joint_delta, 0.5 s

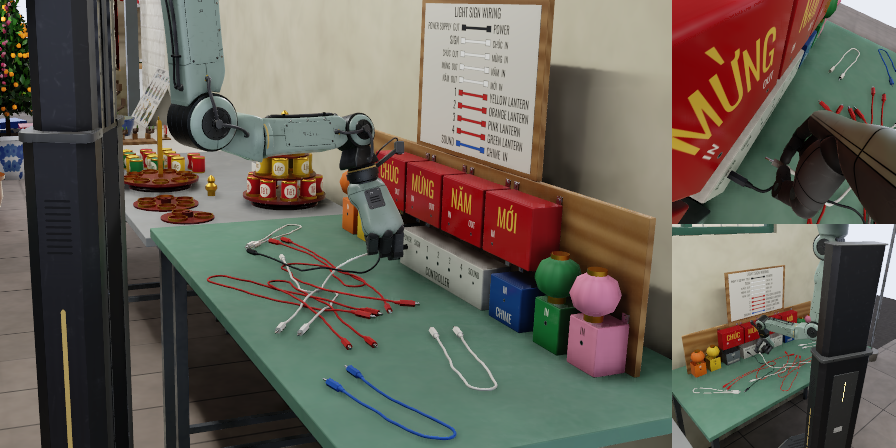R joints -37 -2 91 -16 -82 113, 445 225 47, 6 46 -89, 34 -85 -41, 0, tips 23 43 129, 25 65 132, 8 54 76, -13 52 67. Torso joints 834. Base. Camera 313 -1598 546, 1 97 -23, 100 -1 2

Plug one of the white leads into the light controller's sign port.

R507525460496512503501t502521487i504479485m500500500r500500500
